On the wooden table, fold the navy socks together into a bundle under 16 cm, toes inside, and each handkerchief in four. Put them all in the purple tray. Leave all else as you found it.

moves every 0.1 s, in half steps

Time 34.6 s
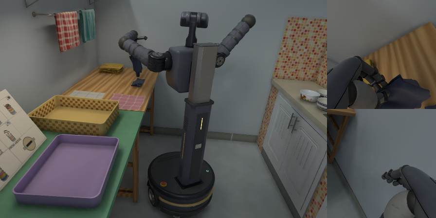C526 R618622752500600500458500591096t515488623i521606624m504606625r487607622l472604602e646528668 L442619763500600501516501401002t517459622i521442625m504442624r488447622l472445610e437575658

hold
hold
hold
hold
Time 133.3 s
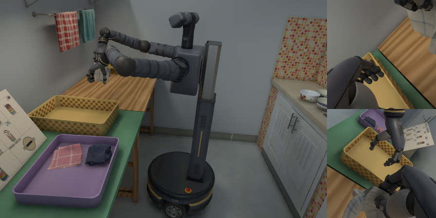C526 R403607632500600499490499401000t516545622i521559625m504558624r487556622l473557609e468584691 L406621588500600500595500469064t515493624i521414625m503414625r487413622l472412609e460573505

R500498500
Rm501497500r500499500
R500500500
hold
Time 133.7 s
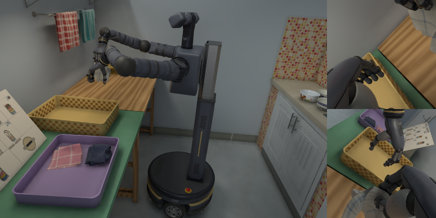C526 R403606632500600499490499401000t516544622i521559625m504558625r487555622l473557609e468584691 L406621588500600500595500469064t515493624i521414625m503414625r487413622l472412609e460573505

Ri499492498m500496499r500499500l500499500
hold
hold
Rt500510496r500499500l500499500
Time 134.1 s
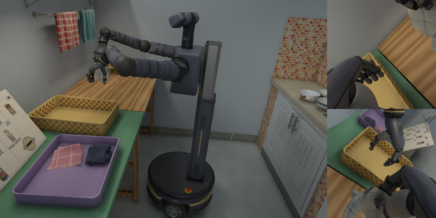C526 R403606632500600499490499401000t516544622i521558625m504557625r487554622l473556609e468584691 L406621588500600500595500469064t515493624i521414625m503414625r487413622l472412609e460573505

Ri500492497
B500500504
B500500510
B500500517
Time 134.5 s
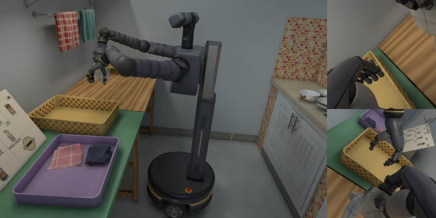C526 R403607630500600499491499400000t516544622i521558625m504557625r487554622l473555609e468584690 L406621586500600500596500471064t515493624i521414625m503414625r487413622l472412609e461573504

B500500522
R501500496 B500500528
L501500498 B500500534
B500500540
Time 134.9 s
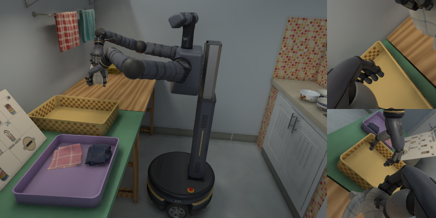C526 R401607616500600499500499400000t516544622i521558625m504557625r487554622l473555609e461584683 L409621573500600500598500479064t515493624i521414625m503414625r487413622l472412609e470573497

B500500545
R501498498 B500500550
L502500499 B500500555
B500500560
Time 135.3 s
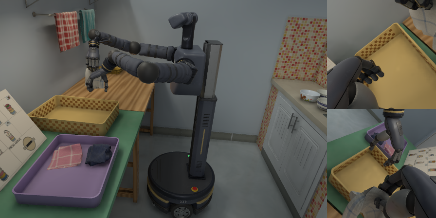C526 R402606593500600499516499401000t516544622i521558625m504557625r487554622l473555609e451584669 L416621551500600500600500495064t515493624i521414625m503414625r487413622l472412609e487573486

B500500564
R501500498 L501498498 B500500568
B500500572
B500500576
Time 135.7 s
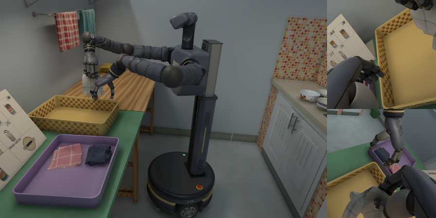C526 R408607562500600499536499407000t516544622i521558625m504557625r487554622l473555609e441584647 L430621524500600500599500515064t515493624i521414625m503414625r487413622l472412609e513573476

B500500578
B500500580
R502498501 L502500501 B500500583
B500500585
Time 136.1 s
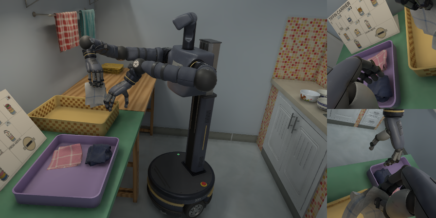C526 R423607529500600499557499418000t516544622i521558625m504557625r487554622l473555609e435584620 L454621498500600500592500539064t515493624i521414625m503414625r487413622l472412609e546573470

B500500586
B500500587
B500500588
B500500588
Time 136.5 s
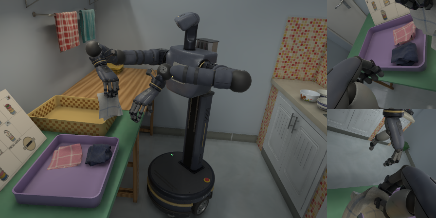C526 R448606499501600499576499435000t516544622i521558625m504557625r487554622l473555609e436584590 L486621476500600500579500561064t515493624i521414625m503414625r487413622l472412609e581573473

B500500587
B500500586
B500500585
B500500583
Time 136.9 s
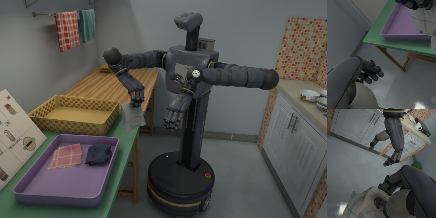C526 R479606476501600499590499456000t516544622i521558625m504557625r487554622l473555609e445584561 L521621464500600500561500579064t515493624i521414625m503414625r487413622l472412609e614573485

B500500581
B500500578
B500500575
B500500571
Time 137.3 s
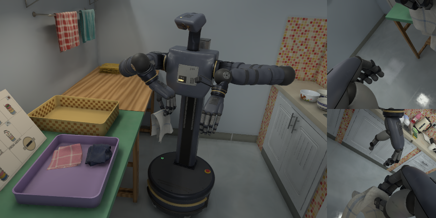C526 R511606463501600500598499478000t516544622i521558625m504557625r487554622l473555609e459584537 L555621461500600500542500591064t515493624i521414625m503414625r487413622l472412609e641573503

B500500568
B500500564
B500500559
R498500501 B500500554
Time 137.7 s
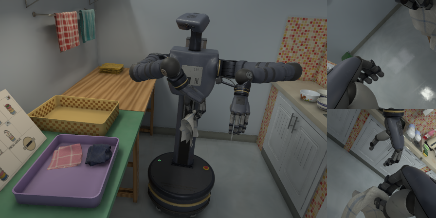C526 R535606459501600500600499495000t516544622i521558625m504557625r487554622l473555609e474584521 L580621464500600500526500597064t515493624i521414625m503414625r487413622l472412609e660573522

B500500550
B500500545
L498500499 B500500539
L496500499 B500500533
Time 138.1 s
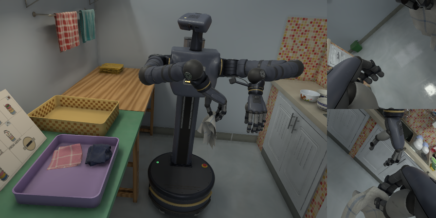C526 R558606458501600500600499509000t516544622i521558625m504557625r487554622l473555609e486584511 L601621469500600500512500599064t515493624i521414625m503414625r487413622l472412609e670573538

B500500528
B500500522
R498500499 B500500515
R496500499 L498498499 B500500509
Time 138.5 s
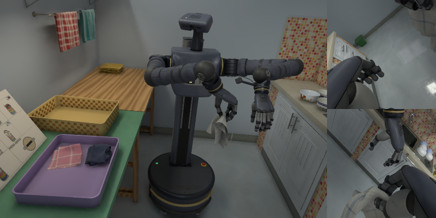C526 R566607458501600500599499515000t516544622i521558625m504557625r487554622l473555609e493584507 L608621472500600500506500600064t515493624i521414625m503414625r487413622l472412609e675573546

B501500504
B507500501
B518500499
L501502498502500501500 B531500499
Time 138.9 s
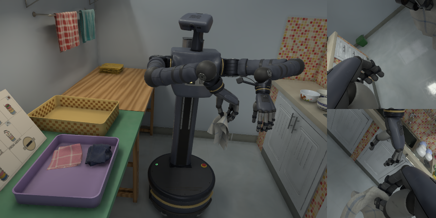C526 R567606455501600499599499516000t516544622i521558625m504557625r487554622l473555609e494584503 L609620468500600499505501600064t515493624i521414625m503414625r487413622l472412609e675573543

L500506492 B542500500
B551500500
B558500500
L500500500 B563500500
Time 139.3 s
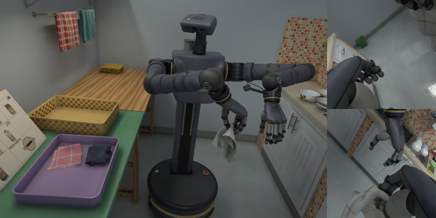C526 R567606431501600500599499516000t516544622i521558625m504557625r487554622l473555609e494584482 L609621445500600500505500600064t515493624i521414625m503414625r487413622l472412609e675573522

B565500500
R500500500 B564500500
B560500501
B554500501
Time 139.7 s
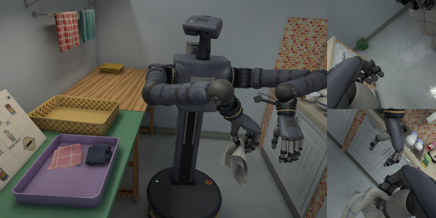C526 R568607407501600500599499516000t516544622i521558625m504557625r487554622l473555609e495584455 L610622421500600501505499600064t515493624i521414625m503414625r487413622l472412609e676573495

B546500500
B536500500
B524500500
B512500500
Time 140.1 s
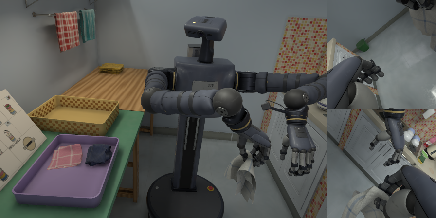C526 R569607390501600500599499516000t516544622i521558625m504557625r487554622l473555609e496584439 L611622404500600501505499600064t515493624i521414625m503414625r487413622l472412609e677573479

B503500494
B499500480
L497498503 B499500462
R493500496 B500500446
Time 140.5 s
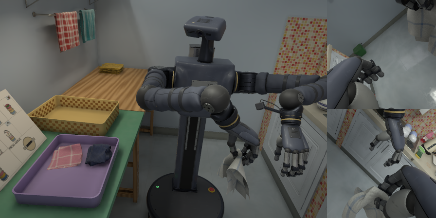C526 R558606391501600500600499509000t516544622i521558625m504557625r487554622l473555609e490584442 L601621401499600500512500599064t515493624i521414625m503414625r487413622l472412609e674573472

L493502496501502498500 B501500437
R494500498 L494500498 B500500433
B500500437
B500500446
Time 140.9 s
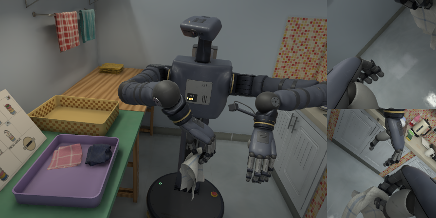C526 R528606392501600500599499489000t516544622i521558625m504557625r487554622l473555609e472584456 L573621394500600500532500595064t515493624i521414625m503414625r487413622l472412609e658573450

B500500459
L504500499 B500500476
R504502499 L504500499
R506500500 L506500500
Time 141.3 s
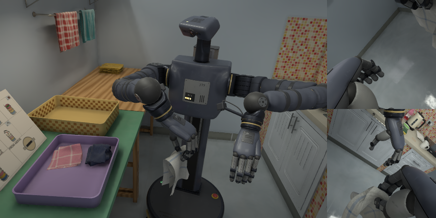C526 R520607394501600500599499483000t516544622i521558625m504557625r487554622l473555609e466584463 L564621393501600500538500593064t515493624i521414625m503414625r487413622l472412609e650573442

hold
hold
hold
hold
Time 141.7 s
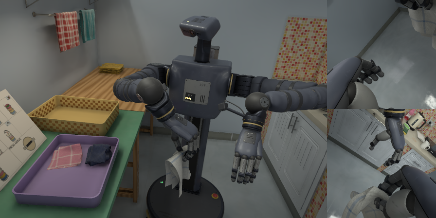C526 R520607393501600500599499484000t516544622i521558625m504557625r487554622l473555609e466584462 L565621393500600500537500593064t515493624i521414625m503414625r487413622l472412609e651573443

hold
hold
hold
hold
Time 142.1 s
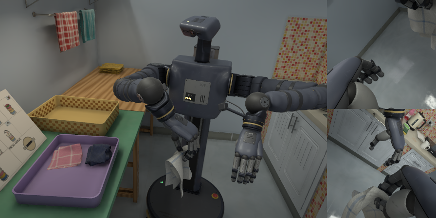C526 R520606393501600500599499484000t516544622i521558625m504557625r487554622l473555609e466584462 L565621393500600500537500593064t515493624i521414625m503414625r487413622l472412609e651573443

hold
hold
hold
hold
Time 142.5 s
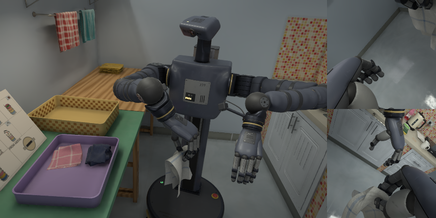C526 R520606393501600500599499483000t516544622i521558625m504557625r487554622l473555609e466584462 L565621393500600500537500593064t515493624i521414625m503414625r487413622l472412609e651573442

hold
hold
hold
hold
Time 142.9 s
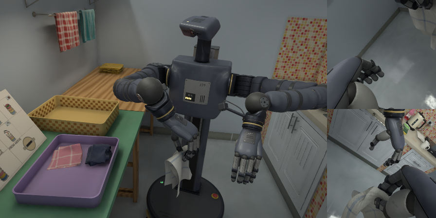C526 R520607393501600500599499483000t516544622i521558625m504557625r487554622l473555609e466584462 L565621393500600500537500593064t515493624i521414625m503414625r487413622l472412609e651573442

hold
hold
hold
hold
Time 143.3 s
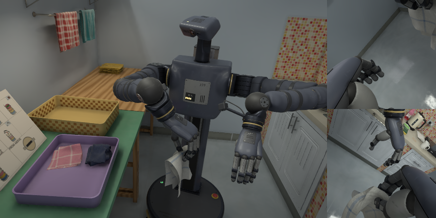C526 R520607393501600500599499483000t516544622i521558625m504557625r487554622l473555609e466584462 L565621393500600500537500593064t515493624i521414625m503414625r487413622l472412609e651573442

hold
hold
R478502505500508500500
R457506507500518500500
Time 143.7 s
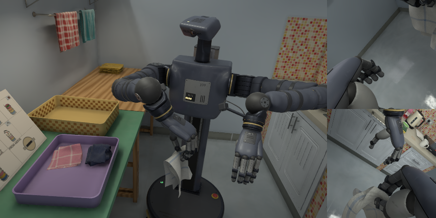C526 R518607394501600499598499480000t516544622i521558625m504557625r487554622l473555609e465584463 L565621393500600500537500593064t515493624i521414625m503414625r487413622l472412609e651573442

R435510510500528500500
R429510512500534500500
R429510512500538500500
R433510511500540500500
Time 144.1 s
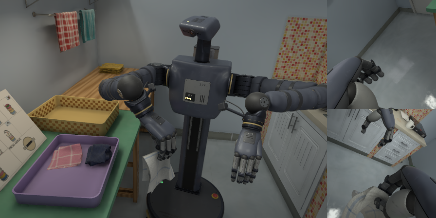C526 R503609396500600499590499455000t516544622i521558625m504557625r487554622l473555609e450588470 L565621393500600500537500593064t515493624i521414625m503414625r487413622l472412609e651573442

R435510512500538500500e438506546
R437508511500538500500e445500546
R440508509500538500500
R442508510500538500500
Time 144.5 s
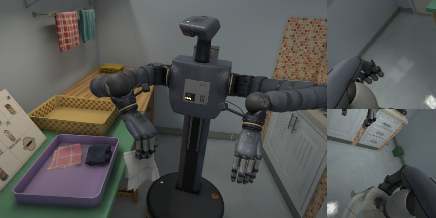C526 R490611398500600499573499432000t516544622i521558625m504557625r487554622l473555609e438589479 L565621393500600500537500593064t515493624i521414625m503414625r487413622l472412609e651573442

R444508510502538501500
R446508509502538501500
R448508509500538500500
R448506509500538500500
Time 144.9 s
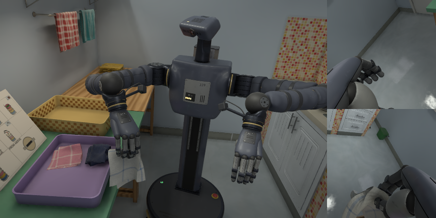C526 R478613400500600499551499414000t516544622i521558625m504557625r487554622l473555609e431589487 L565621393500600500537500593064t515493624i521414625m503414625r487413622l472412609e651573443

R448506509500538500500
R450506508500538500500
R450508508500538500500e480494528
R450508508499538502500e483492525
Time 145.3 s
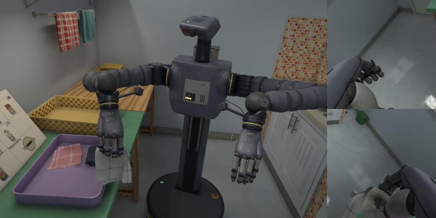C526 R469614402500600499528499404000t516544622i521558625m504557625r487554622l473555609e426589493 L565621393500600500537500593064t515493624i521414625m503414625r487413622l472412609e651573442

R450506508499538502500e486490523
R452506508500538500500
R450506508500538500500
R452506508500538500500
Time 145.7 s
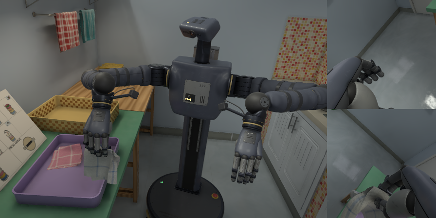C526 R457616403500600499497499400000t516544622i521558625m504557625r487554622l473555609e424588498 L565621393500600500537500593064t515493624i521414625m503414625r487413622l472412609e651574443

R452508510500538500500
R452508508502538501500
R450508508502538501500
R450506508500538500500
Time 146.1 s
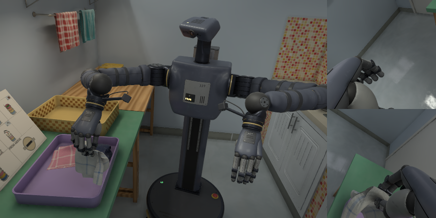C526 R446617405500600500469500405000t516544622i521558625m504557625r487554622l473555609e422588501 L565621393500600500537500593064t515493624i521414625m503414625r487413622l472412609e651574443

R450506508500538500500
R450506508499538502500
R450508508499538502500
R450508510500538500500
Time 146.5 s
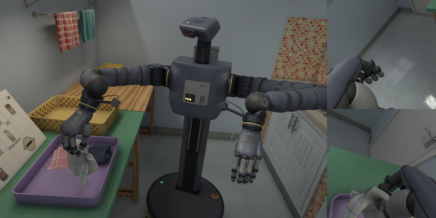C526 R436619407500600499443499418000t516544622i521558625m504557625r487554622l473555609e421588502 L565621393500600500537500593064t515493624i521414625m503414625r487413622l472412609e651574443

R448508509500538500500
R448506509502538501500e500494500
R449508507502538501500e503490495
R449508507500538500500
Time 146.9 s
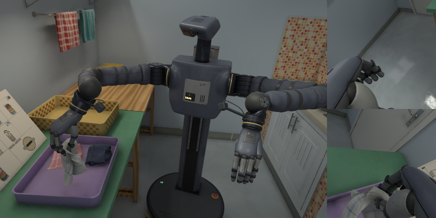C526 R424621409500600500423500437000t516544622i521558625m504557625r487554622l473555609e422587502 L565622393500600500537500593064t515493624i521414625m503414625r487413622l472412609e651573442

R446508509500538500500
R444504508500538500500
R441508512499538502500
R439510511499538502500
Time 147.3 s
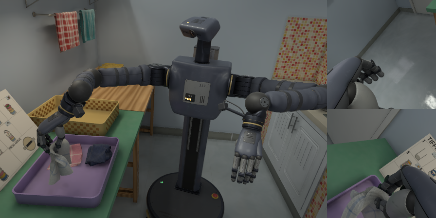C526 R412622411500600500408500461000t516544622i521558625m504557625r487554622l473555609e422588500 L565621393500600500537500593064t515493624i521414625m503414625r487413622l472412609e651574443

R437510511500538500500
R433510510500538500500
R429510510500538500500
R429510512500536500500e511496482
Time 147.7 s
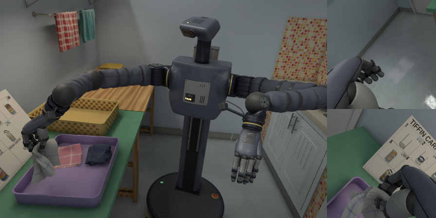C526 R397625413500600500401500488000t516544622i521558625m504557625r487554622l473555609e424589497 L565621393500600500537500593064t515493624i521414625m503414625r487413622l472412609e651574443

R437508513500530500500e510492484
R448506509501524502500
R472504505
R492500500499504502500
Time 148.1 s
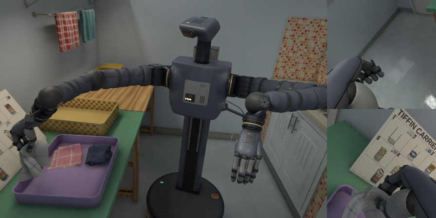C526 R388626414500600500400500502000t516544622i521558625m504557625r487554622l473555609e426588494 L565621393500600500537500593064t515493624i521414625m503414625r487413622l472412609e651574443

hold
hold
hold
hold
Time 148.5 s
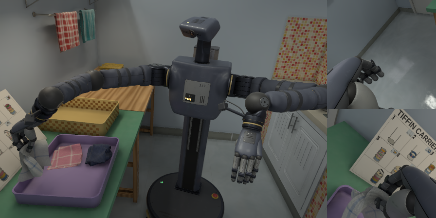C526 R388626414499600500400499503000t516544622i521558625m504557625r487554622l473555609e426588494 L565621393500600500537500593064t515493624i521414625m503414625r487413622l472412609e651574443

hold
hold
hold
hold
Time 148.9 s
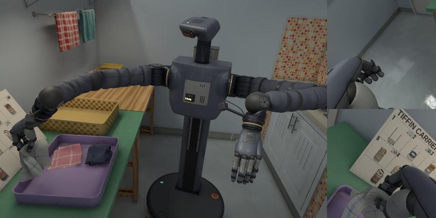C526 R388626414499600500400499503000t516544622i521558625m504557625r487554622l473555609e426588494 L565621393500600500537500593064t515493624i521414625m503414625r487413622l472412609e651574443

hold
hold
hold
hold
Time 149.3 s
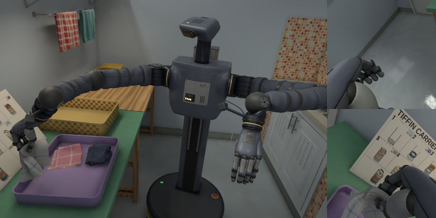C526 R388626414499600500400499503000t516544622i521558625m504557625r487554622l473555609e426588494 L565621393500600500537500593064t515493624i521414625m503414625r487413622l472412609e651574443

hold
hold
hold
hold
R504518501500500508500
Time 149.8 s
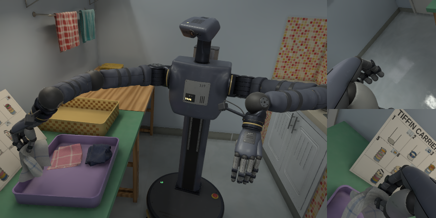C526 R388626414499600500400499503000t516544622i521558625m504557625r487554622l473555609e426588494 L565621393500600500537500593064t515493624i521414625m503414625r487413622l472412609e651574443

R508538500500500516500
R513550499502500525500
R515552500501500529500
R523558500501500529500
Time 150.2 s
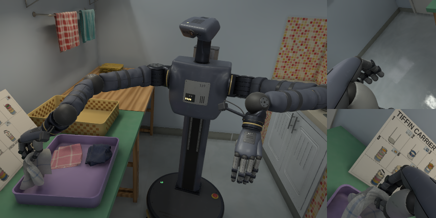C526 R390637414480598500402480502000t516544622i521558625m504557625r487554622l473555609e425593495 L565621393500600500537500593064t515493624i521414625m503414625r487413622l472412609e651574443

R529564499501500527500
R542568498500500516500
R552570499e512528487
R563566498e515522483
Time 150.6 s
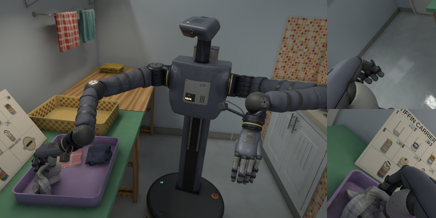C526 R399651414470595500405470503000t516544622i521558625m504557625r487554622l473555609e427600493 L565621393500600500537500593064t515493624i521414625m503414625r487413622l472412609e651573443

R571560498
R579554498
R581544498
R583534497
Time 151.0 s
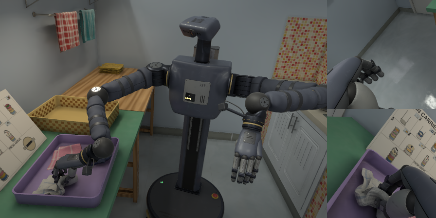C526 R416662414470595500405470503000t516544622i521558625m504557625r487554622l473555609e431606489 L565621393500600500537500593064t515493624i521414625m504414625r487413622l472412609e651573443

R583524497
R573516498
R556510500e520506480
R529504499t500503499i499497499m500501499r500504500l499504500
